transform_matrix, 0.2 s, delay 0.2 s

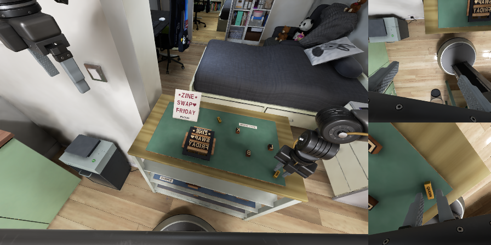R 356 -392 54, 0 0 -100, -71 -70 0, 23. L 410 271 449, 0 0 -100, -52 -86 0, 110. Camera 127 1 636, 64 1 -77, 1 -100 0
right matrix: 0.700 -0.714 -0.004 0.356 -0.714 -0.700 -0.001 -0.392 -0.003 0.004 -1.000 0.054; gripper: 0.023
left matrix: 0.857 -0.515 0.003 0.410 -0.515 -0.857 0.001 0.271 0.002 -0.002 -1.000 0.449; gripper: 0.110

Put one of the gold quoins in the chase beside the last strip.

right matrix: 0.700 -0.715 -0.004 0.357 -0.715 -0.700 -0.001 -0.391 -0.002 0.003 -1.000 0.041
left matrix: 0.856 -0.517 0.003 0.410 -0.517 -0.856 0.001 0.271 0.002 -0.002 -1.000 0.449
